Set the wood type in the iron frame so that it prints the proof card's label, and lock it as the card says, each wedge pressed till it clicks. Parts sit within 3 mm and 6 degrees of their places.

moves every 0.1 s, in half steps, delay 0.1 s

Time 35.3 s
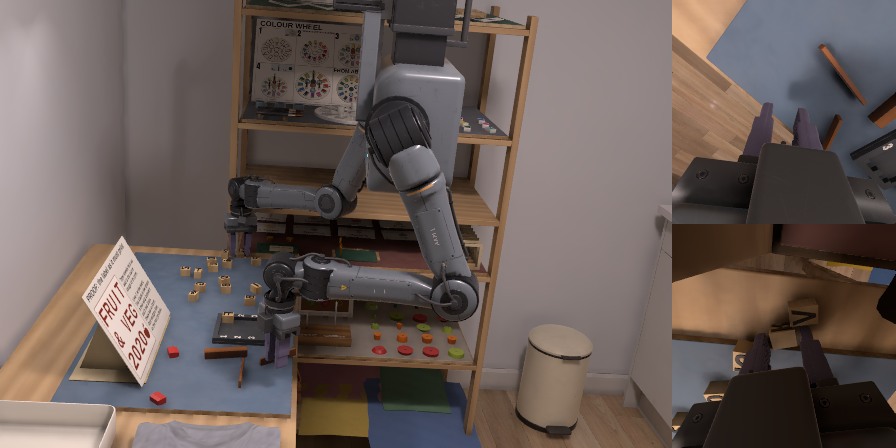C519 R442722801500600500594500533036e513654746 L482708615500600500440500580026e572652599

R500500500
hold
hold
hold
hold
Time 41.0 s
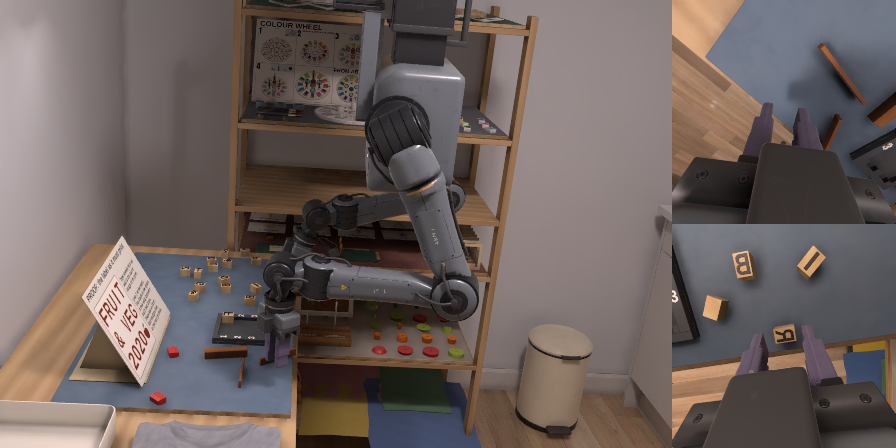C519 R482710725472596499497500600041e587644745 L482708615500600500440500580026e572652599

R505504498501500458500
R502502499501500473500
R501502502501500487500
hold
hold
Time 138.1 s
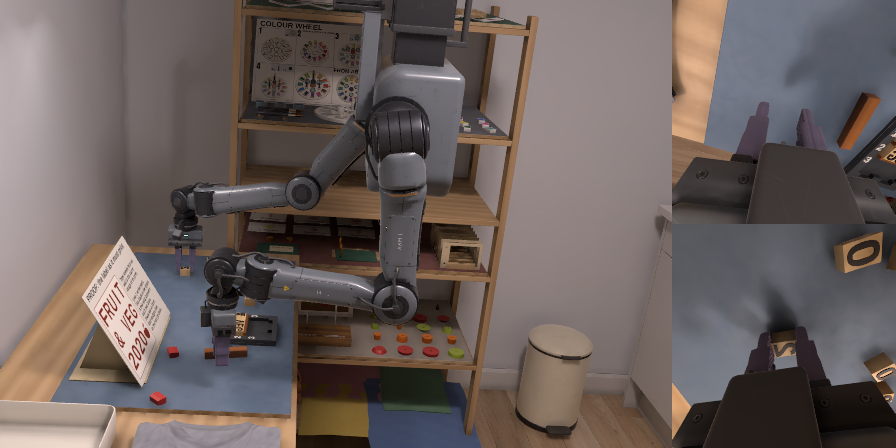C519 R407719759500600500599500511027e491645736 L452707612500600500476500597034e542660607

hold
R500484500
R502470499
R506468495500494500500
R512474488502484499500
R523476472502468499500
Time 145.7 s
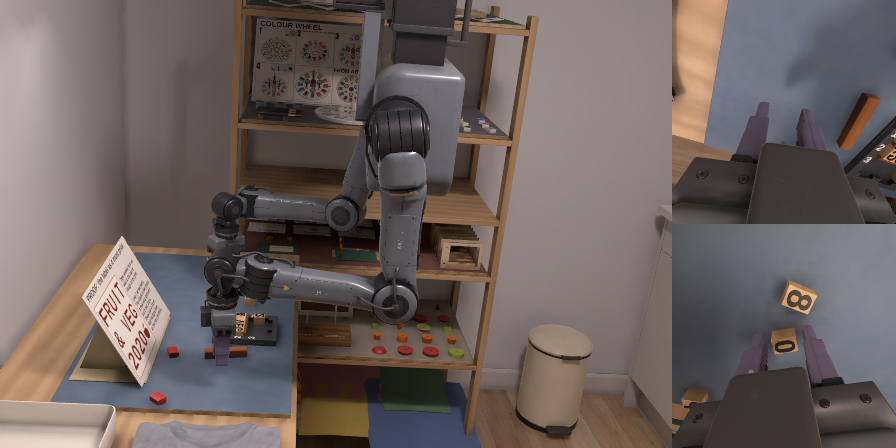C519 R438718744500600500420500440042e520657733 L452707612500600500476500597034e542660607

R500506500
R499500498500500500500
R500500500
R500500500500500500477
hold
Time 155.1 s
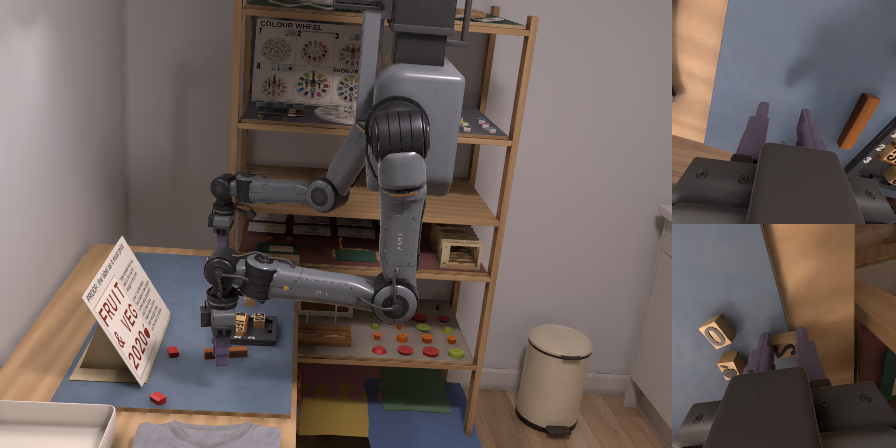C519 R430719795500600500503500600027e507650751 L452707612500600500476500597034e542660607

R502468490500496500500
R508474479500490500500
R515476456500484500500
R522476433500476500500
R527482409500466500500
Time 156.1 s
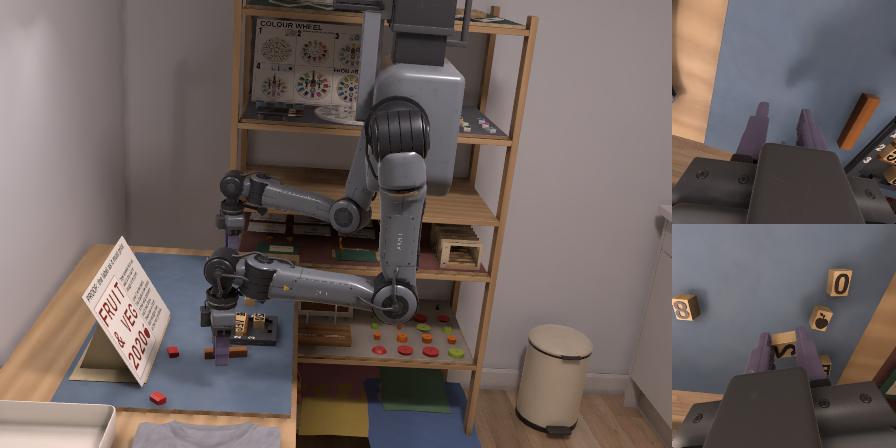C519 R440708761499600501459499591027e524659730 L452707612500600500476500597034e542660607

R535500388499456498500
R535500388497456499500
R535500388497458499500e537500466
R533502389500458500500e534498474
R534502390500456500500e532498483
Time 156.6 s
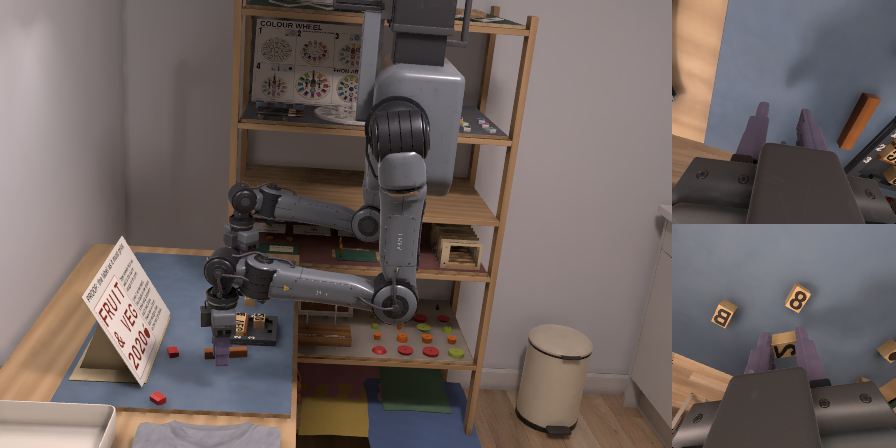C519 R450707730500600500426500567027e538660721 L452707612500600500476500597034e542660607

R535502388497456499500
R535504388497458499500
R535504388500458500500
R533504389500458500500
R532504391499458498500
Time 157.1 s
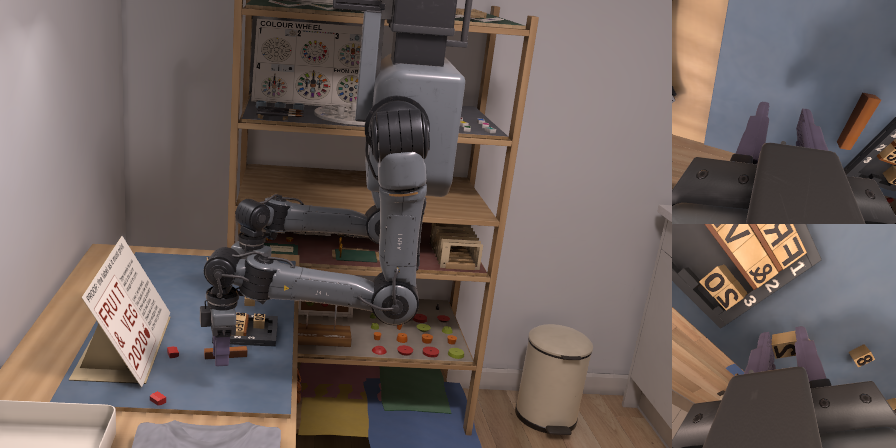C519 R459708702500600500406500535027e544659719 L452707612500600500476500597034e542660607

R530504401499462498500
R525504419498468501500
R517506444498478501500
R509506467500488500500
R504502485500494500500
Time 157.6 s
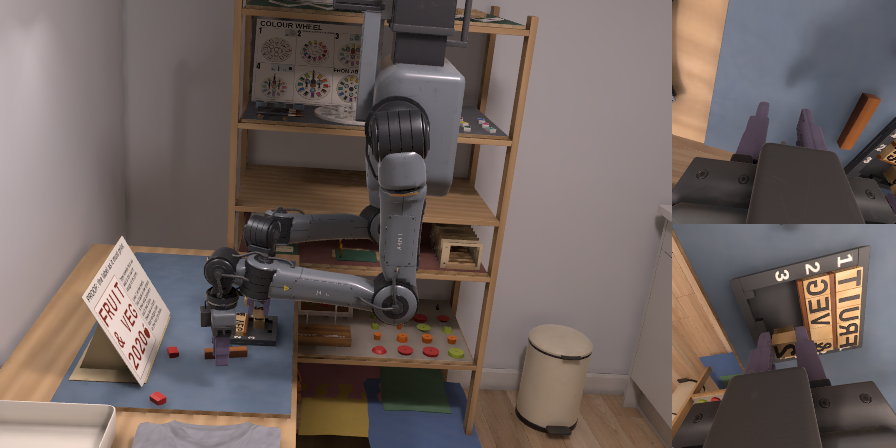C519 R467709676499600500400499501027e542659718 L452707612500600500476500597034e542660607

hold
hold
R500500500
R500502500
R500514500
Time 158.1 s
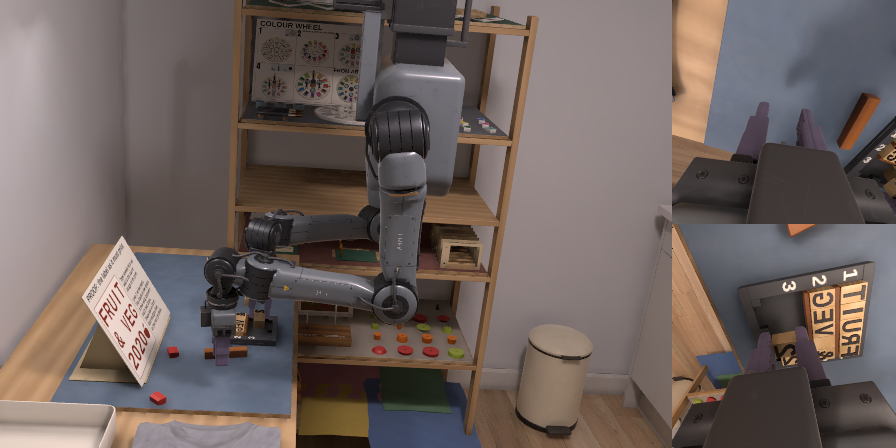C519 R468709672499600500400499497027e541659718 L452707612500600500476500597034e542660607

R498528501499500498500
R498532501
R500528500
R500520500
R499514503
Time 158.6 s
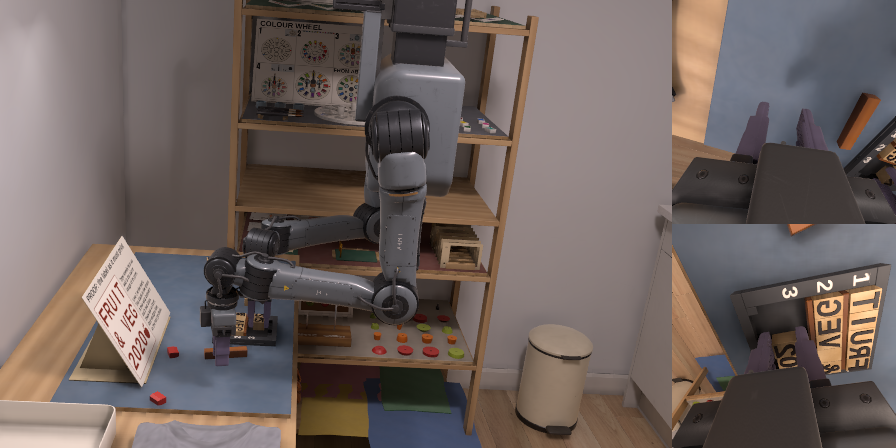C519 R468716673500600500400500497027e539660722 L452707612500600500476500597034e542660607

R500506504
R500502504500500500510
R501500502500500500506
R501500502
hold
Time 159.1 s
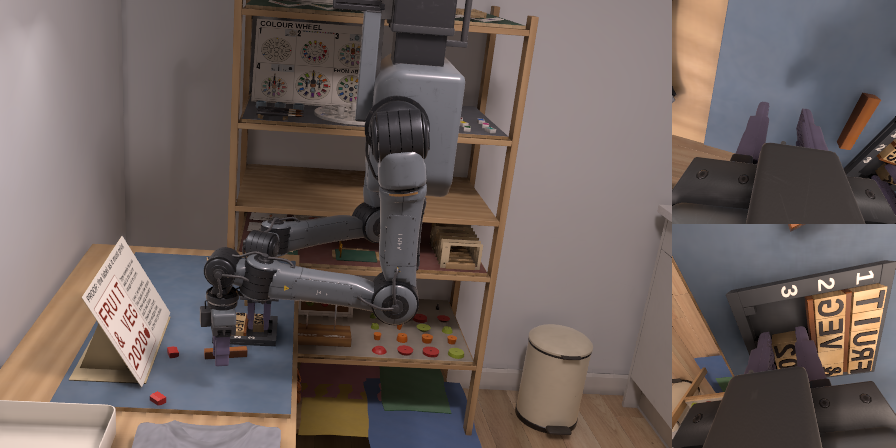C519 R468718673500600500400500497027e538660723 L452707612500600500476500597034e542660607

hold
hold
hold
hold
R500486500
R498474501
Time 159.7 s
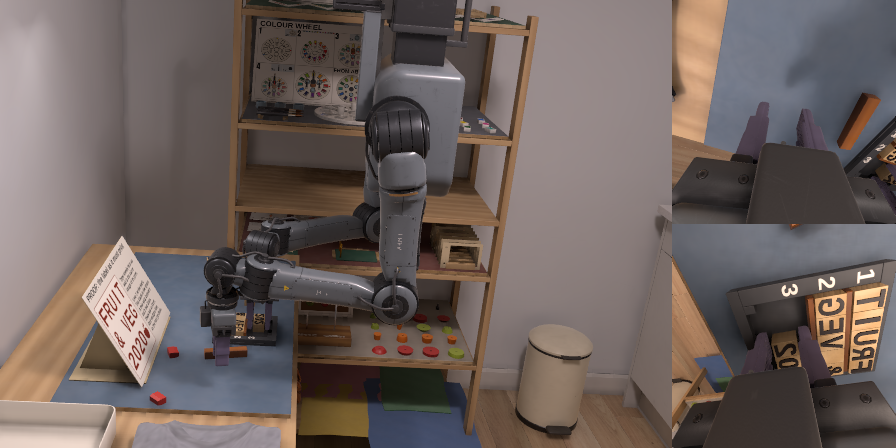C519 R468717674500600500400500497033e538660723 L452707612500600500476500597034e542660607

R497474508
R492480521500500500504
R481482541500498500500
R473484563500496500500
R464486584500496500500
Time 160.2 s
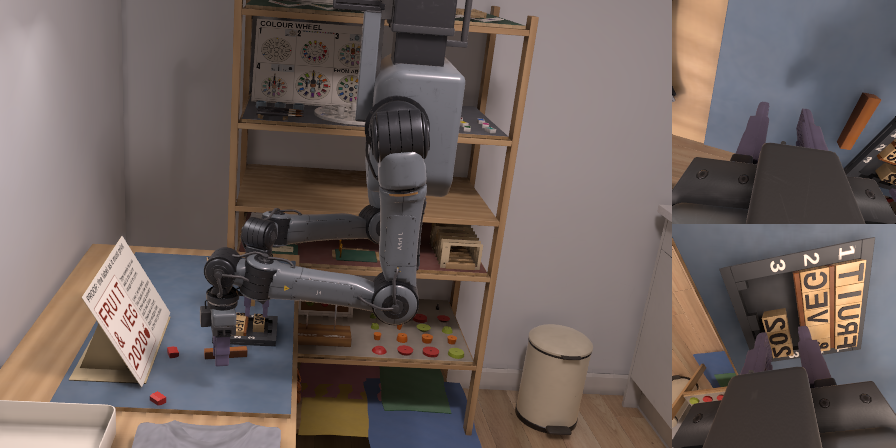C519 R465711680500600499400500496033e541659719 L452707612500600500476500597034e542660607

R457490599500494500500
R455494604502494499500
R455496604503494501500
R453498605501494502500
R456498606500494500500
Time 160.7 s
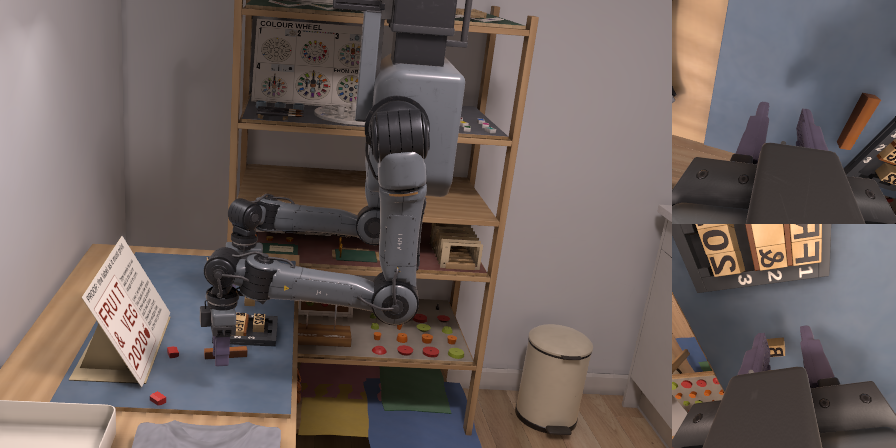C519 R454709705500600499400500491037e538659715 L452707612500600500476500597034e542660607

R455498604502494499500
R453500605503496501500
R454500606501496502500
R456500606501494502500
R455502604503494501500
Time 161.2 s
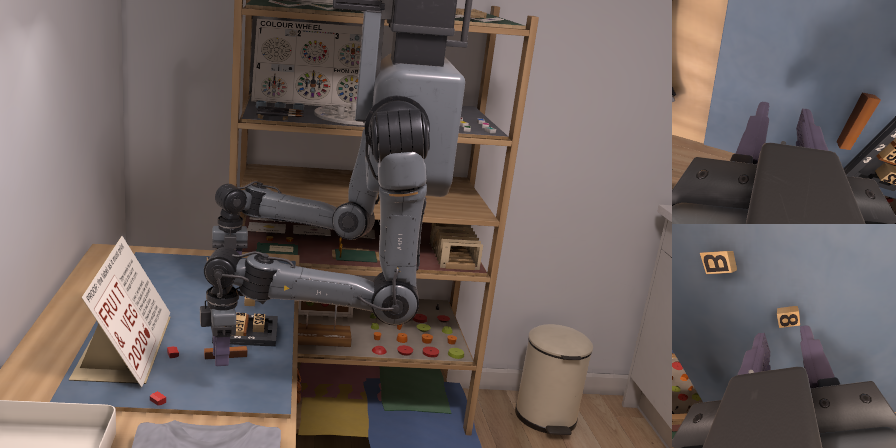C519 R440709737500600499401500485037e525658720 L452707612500600500476500597034e542660607

R453502605502494499500
R454502606500494500500
R455502604501494502500
R462502592501496502500
R468504576500496500500
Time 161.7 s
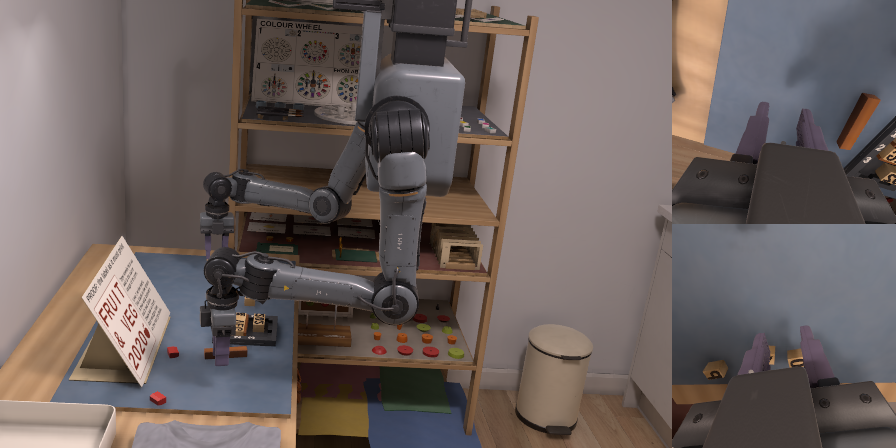C519 R428710766500600500402500479037e509654738 L452707612500600500476500597034e542660607

R477506552
R485504531
R495502513501500502500
hold
hold
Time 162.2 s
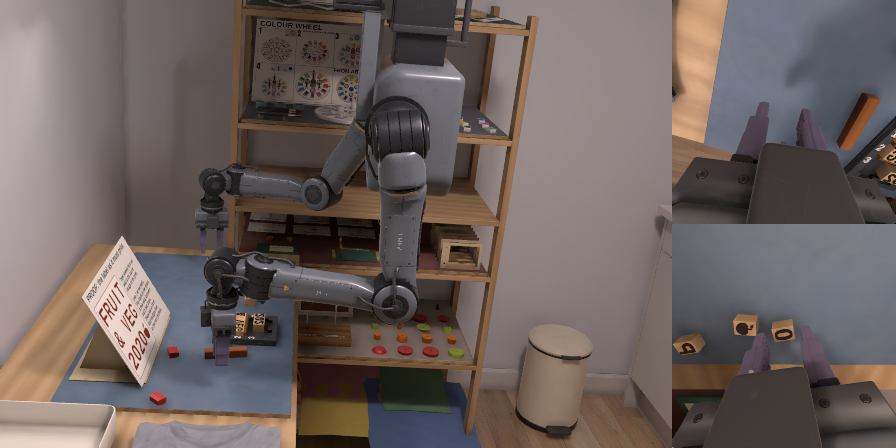C519 R423711776500600500402500478037e503649749 L452707612500600500476500597034e542660607

hold
R500518500
R501534502
R501536502
R501530502
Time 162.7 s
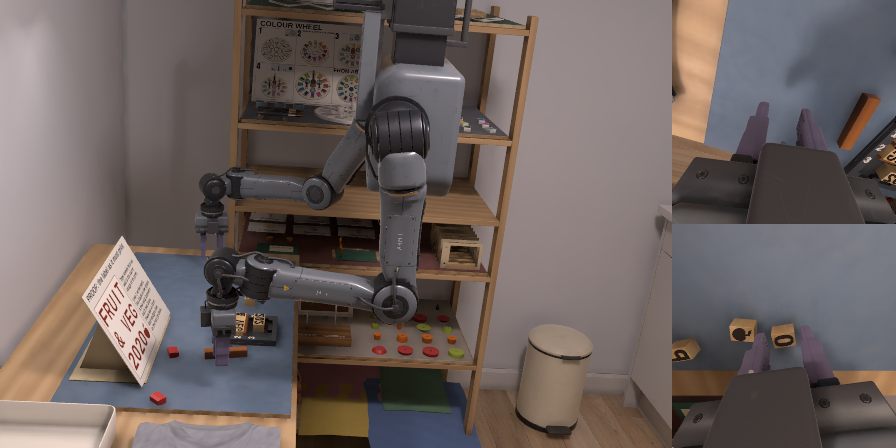C519 R423716777500600500402500478037e503649751 L452707612500600500476500597034e542660607

R500522500
R500512500
hold
R499502498
R500502500500500500482
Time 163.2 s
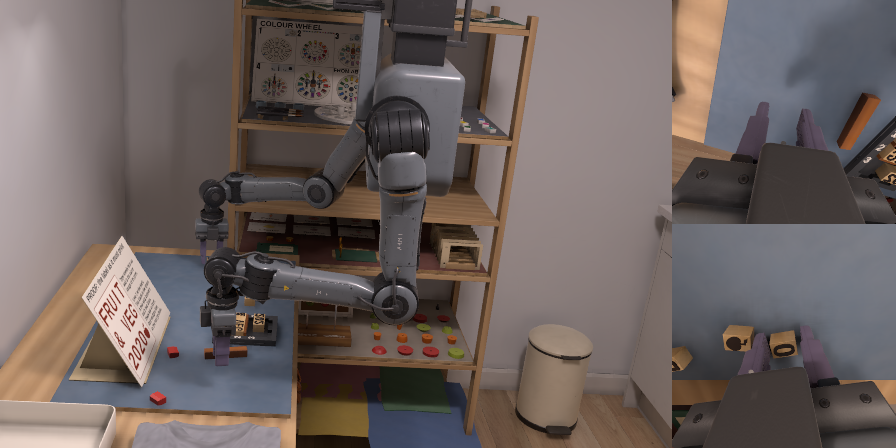C519 R423720777500600500402500478037e504648753 L452707612500600500476500597034e542660607

hold
hold
hold
hold
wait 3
R500484500
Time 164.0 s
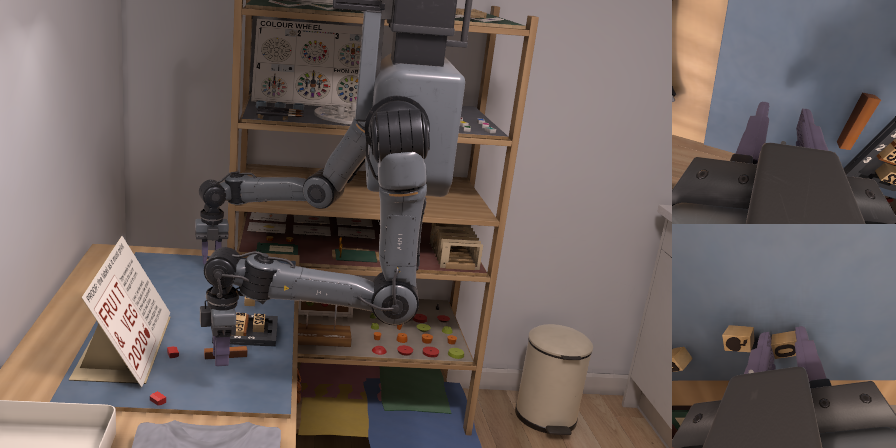C519 R423720777500600500402500478027e504648754 L452707612500600500476500597034e542660607

R501470497
R504470489500502500500
R508476479
R517480455500502500490
R527480433500502500500
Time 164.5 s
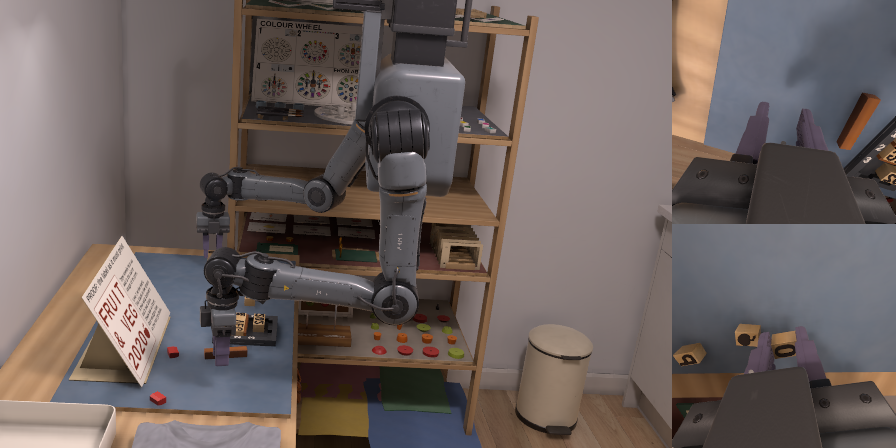C519 R425713773500600500402500479027e505650749 L452707612500600500476500597034e542660607

R538486410499504498500
R543490397501506497500
R545496390502506499500
R546500389500506500500
R546500389497506499500
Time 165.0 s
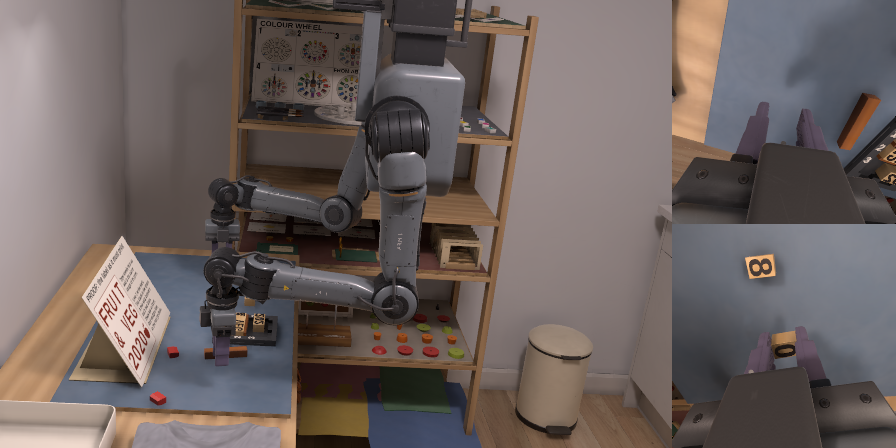C519 R436710746500600501401500484027e516657729 L452707612500600500476500597034e542660607

R545500390497504499500
R545502390499504498500
R546502389500506500500
R546500389500506500500
R545500390499506498500
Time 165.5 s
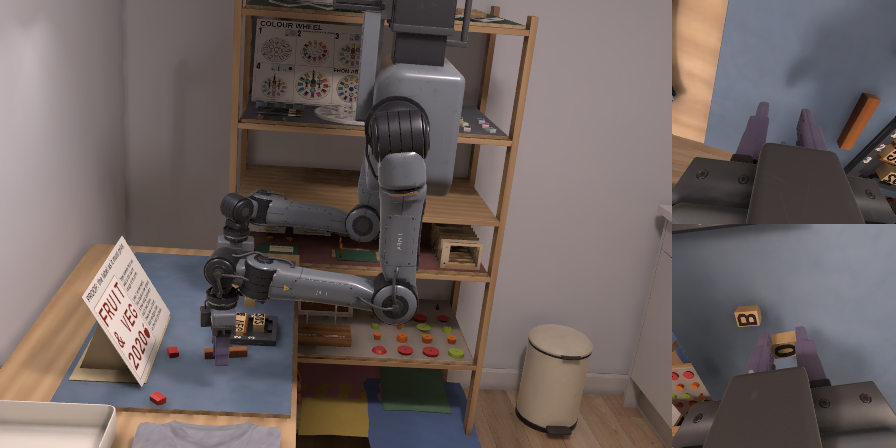C519 R449710715500600501401500489027e532659718 L452707612500600500476500597034e542660607

R545500390497506499500
R545500390498504501500
R545500390500504500500
R544500393499506498500
R540500403
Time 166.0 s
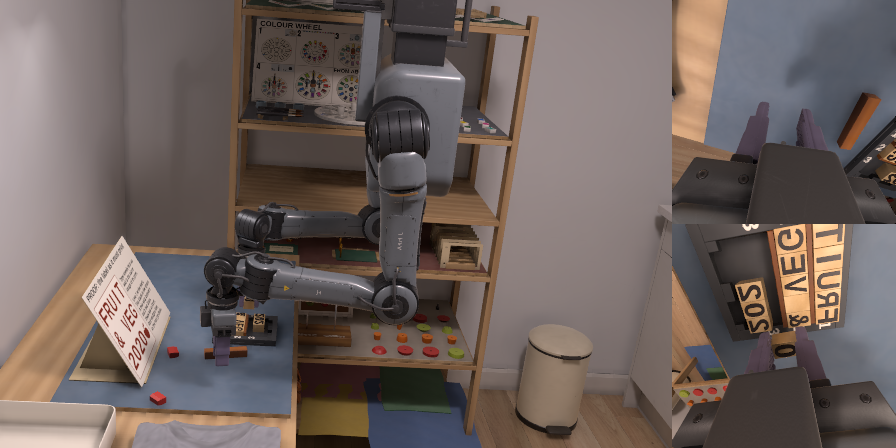C519 R461710685500600501400500494027e540659718 L452707612500600500476500597034e542660607

R534502419498504501500
R524502445
R512500468
R504498485
hold
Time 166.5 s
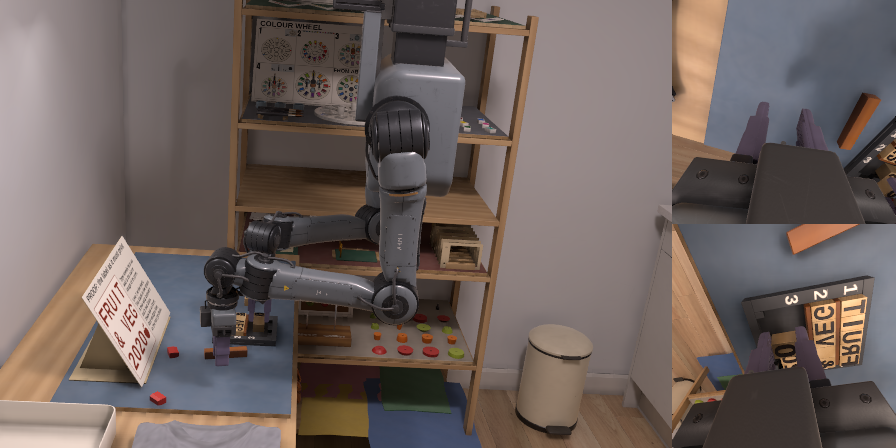C519 R468710668500600500400500496027e539659718 L452707612500600500476500597034e542660607

R500500500
hold
R500502500
R498514501
R498528501
R500532500
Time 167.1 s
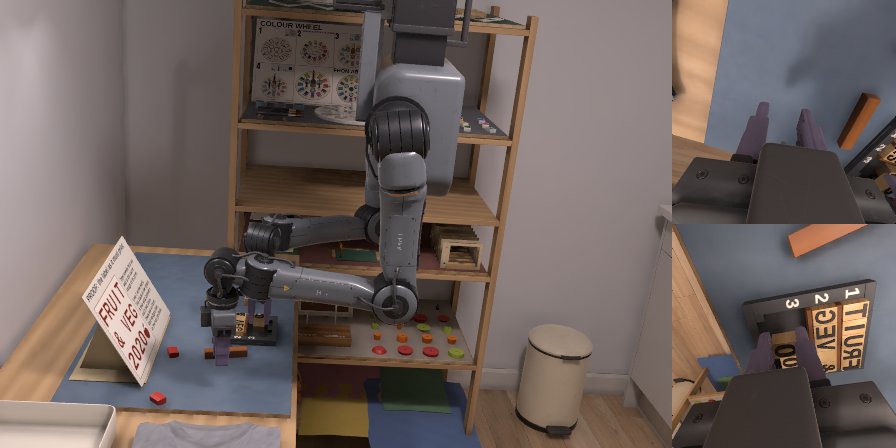C519 R468711668500600500400500496027e539659719 L452707612500600500476500597034e542660607

R500528500
R501520502
R501512502
R499506503
R500502504500502500510
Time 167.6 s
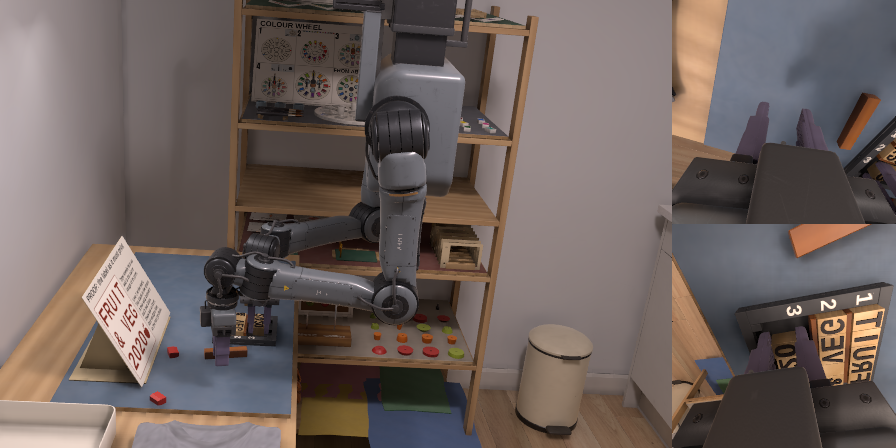C519 R468718668500600500400500496027e536660723 L452707612500600500476500597034e542660607

R500500504502500499506
hold
R498500501500500500500
R500500500
hold
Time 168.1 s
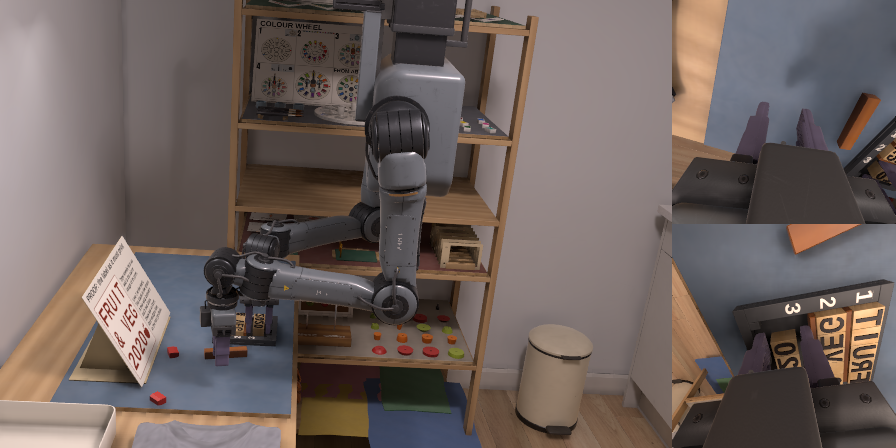C519 R468718669500600500400500496037e536660723 L452707612500600500476500597034e542660607

hold
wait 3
R500486500
R499474503
R498474510
R493478523500500500509
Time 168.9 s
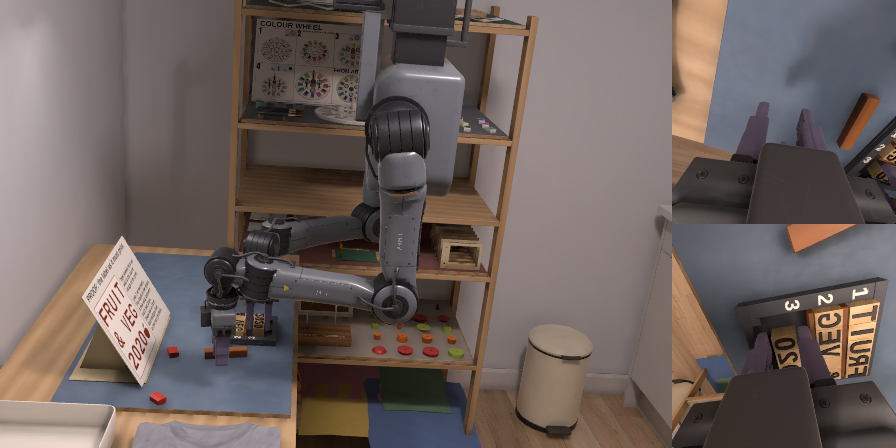C519 R468715669500600500400500497033e537660721 L452707612500600500476500597034e542660607

R486480548500502500500
R477482572e518498481
R469486597502502499500e513498481
R463490613e508498488
R463494622500504500500e499498492
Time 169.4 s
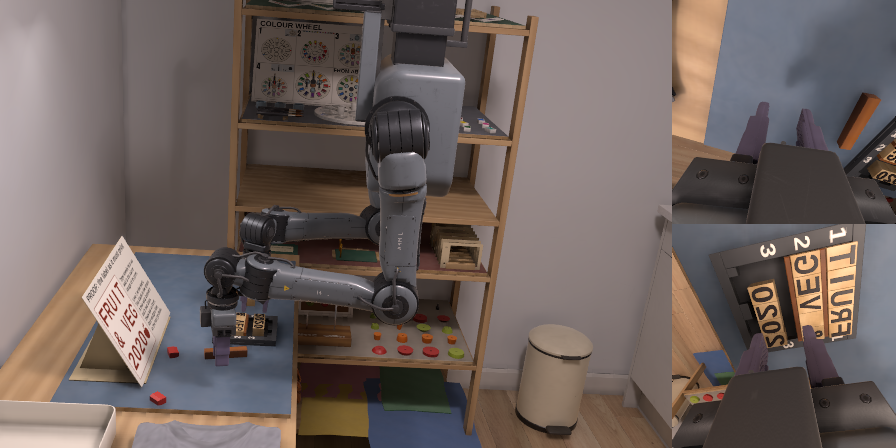C519 R463710685500600500400500498042e542659717 L452707612500600500476500597034e542660607

R463496622500504500500
R463498622
R461498623502502499500
R461498623502504499500
R461500623501504502500
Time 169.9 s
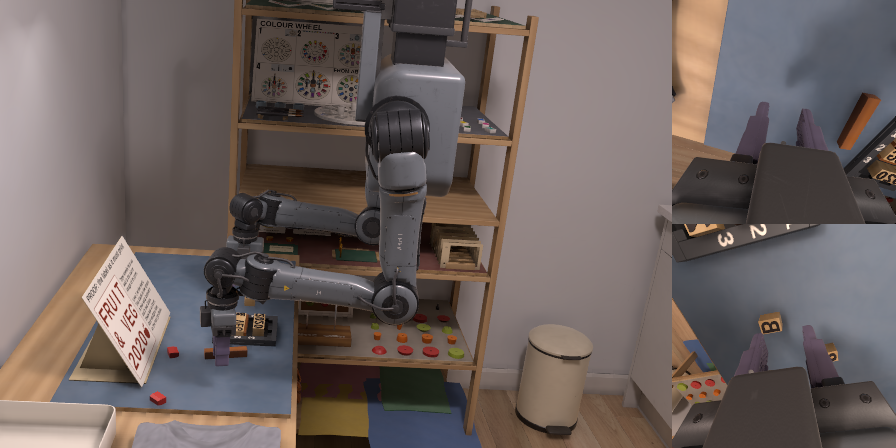C519 R453709719501600499400501500042e537659715 L452707612500600500476500597034e542660607

R461502623
R459502624503502501500
R458502622503504501500
R462502620
R467502607500502500500
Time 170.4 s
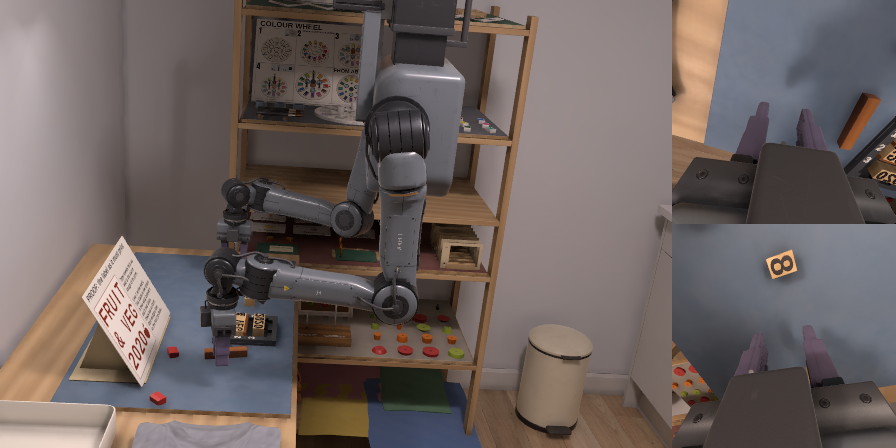C519 R442710753500600500400500503042e522658726 L452707612500600500476500597034e542660607

R472502589500502500500
R481504561
R490506535503502501500
R494504516
hold
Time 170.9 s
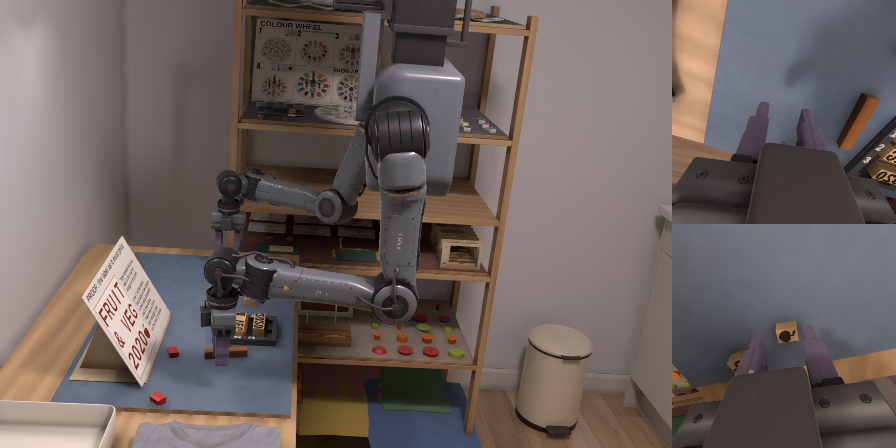C519 R436710774501600500400501505042e513655739 L452707612500600500476500597034e542660607

hold
hold
R500516500
R499532498498500501500
R502536499
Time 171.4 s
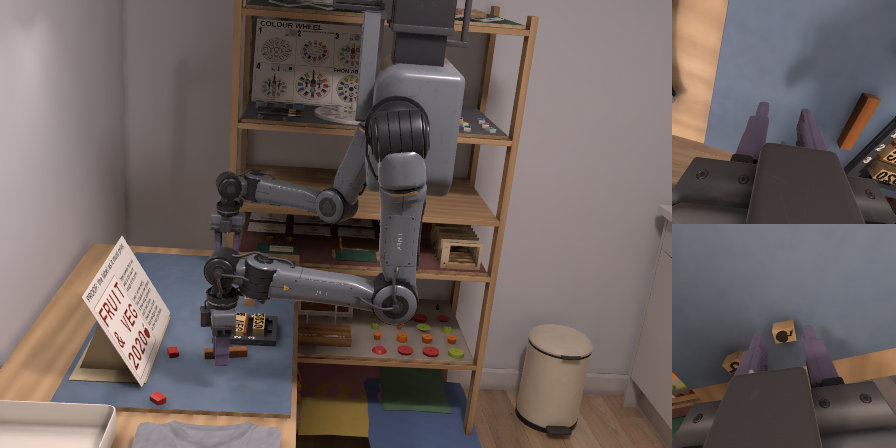C519 R435713775500600500400500505042e513655741 L452707612500600500476500597034e542660607

R500532500
R500522500
R500512500
hold
hold
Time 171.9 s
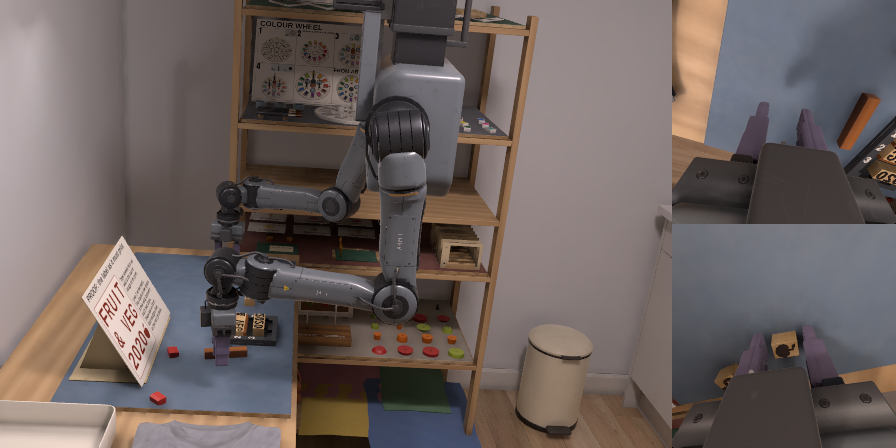C519 R435719775500600500400500505042e515655745 L452707612500600500476500597034e542660607

R500500500500500500477
hold
hold
hold
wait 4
R500484500
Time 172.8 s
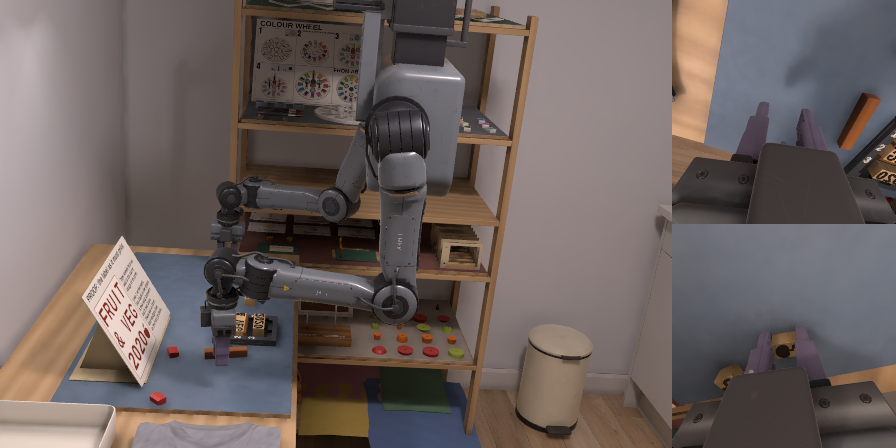C519 R435720775500600500400500505027e515655745 L452707612500600500476500597034e542660607

R501470497
R502470490
R505476478
R513478455
R522480431
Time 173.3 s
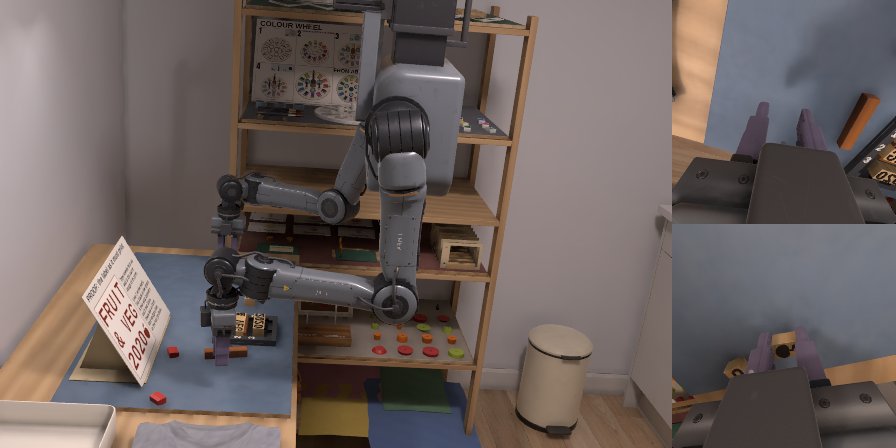C519 R436714773500600500400500505027e515656740 L452707612500600500476500597034e542660607

R529486408500498500500
R531490394499496498500
R532494387499496498500
R531498385
R534500386500498500500
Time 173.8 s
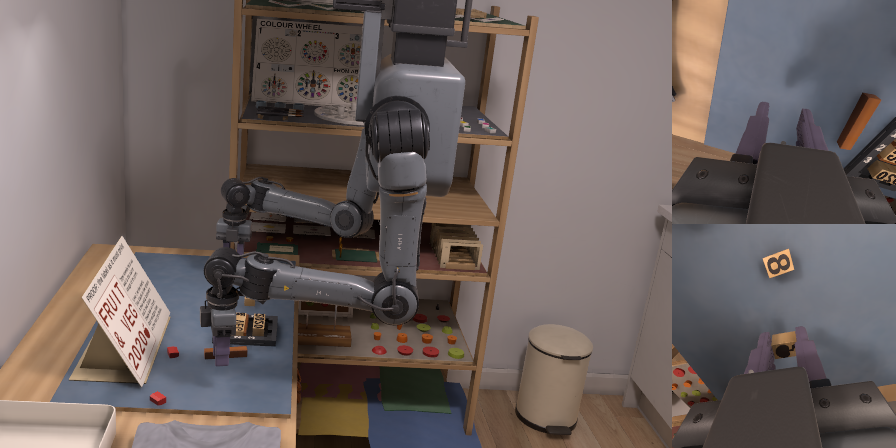C519 R444709747500600500400500503027e525659723 L452707612500600500476500597034e542660607

R534500386
R532500387499496498500
R532500387
R532500387498498501500
R534502386498498501500
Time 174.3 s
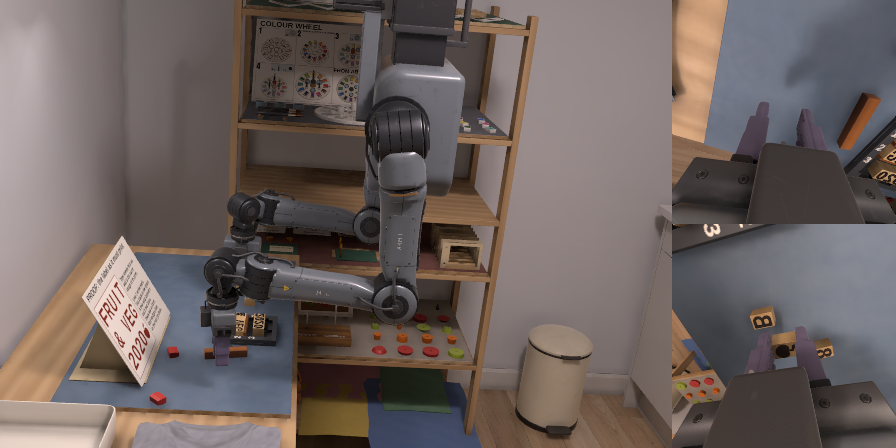C519 R453709715500600501400500501027e538659717 L452707612500600500476500597034e542660607

R532502387497496499500
R532500387
R531500385500498500500
R533500389500498500500
R529500404
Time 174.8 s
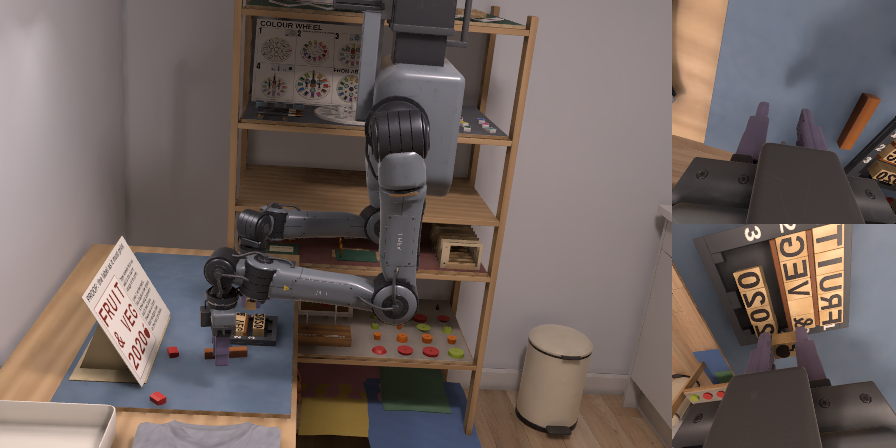C519 R463709683500600500400500499027e541659718 L452707612500600500476500597034e542660607

R522500418497498499500
R516500442
R510500465500498500500
R504500485
R501500497
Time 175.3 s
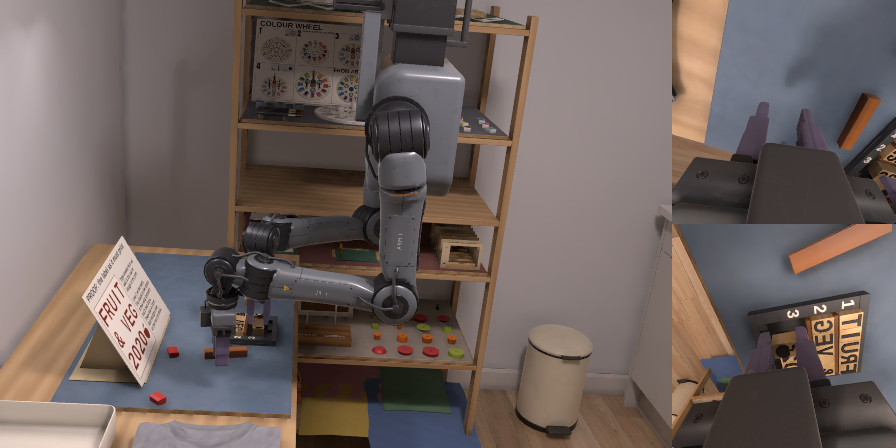C519 R468709663500600500400500497027e537659716 L452707612500600500476500597034e542660607

hold
hold
R498514501
R498526501
R498524501
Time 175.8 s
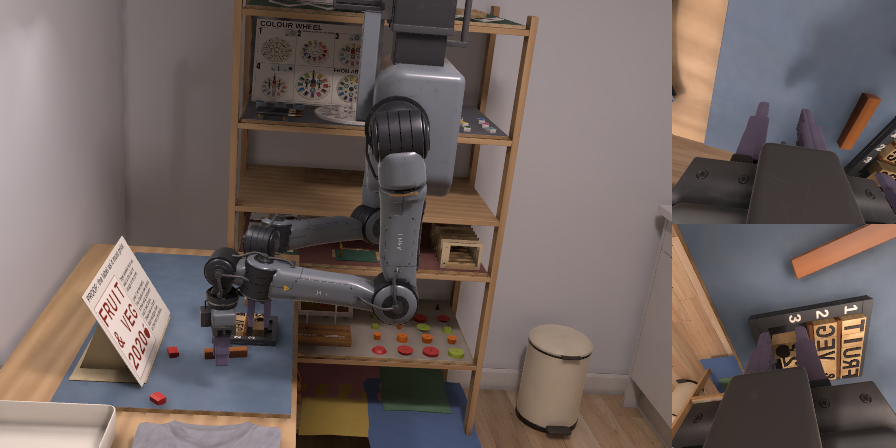C519 R468711663500600500400500497027e536659716 L452707612500600500476500597034e542660607

R500518500
R501510502
R500504504
R500500504
R501500502
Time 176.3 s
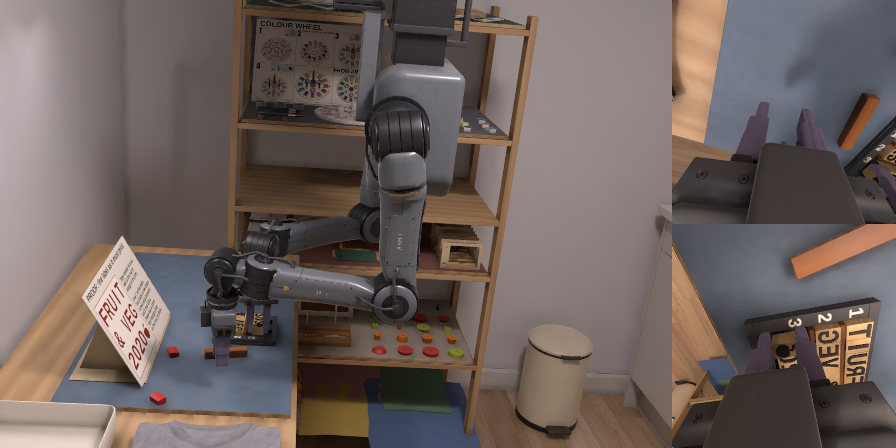C519 R468715663500600500400500497027e535659719 L452707612500600500476500597034e542660607

R500504500
R500510500
R500512500
R500510500
R500506500
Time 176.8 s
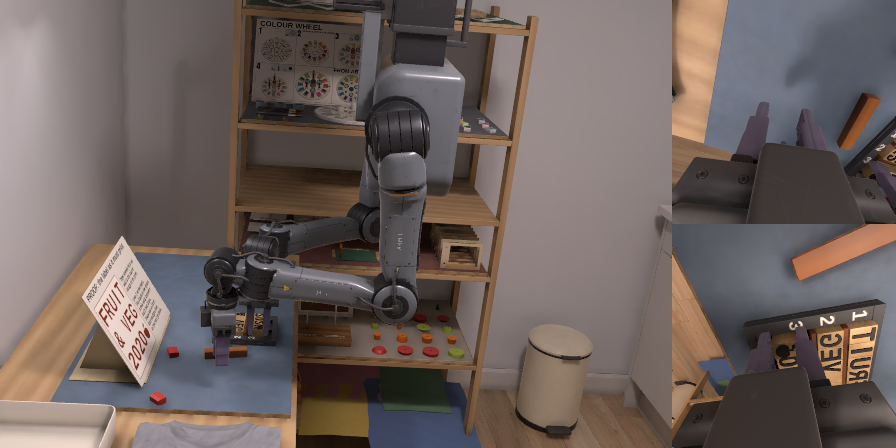C519 R468717663500600500400500497027e534659720 L452707612500600500476500597034e542660607

R500504500
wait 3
R500500500500500500510
R500500500500500500506
hold
hold
